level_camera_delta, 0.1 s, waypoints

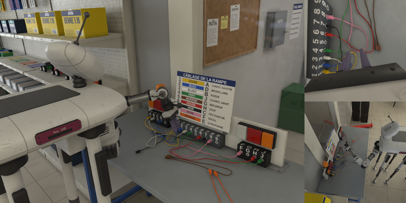R 99 663 1313, 31 94 -15, -44 0 -90, 27. Base. Camera 800, -2 35 94, 100 6 0

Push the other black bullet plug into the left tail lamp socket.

R456507498498550499500 B500500500
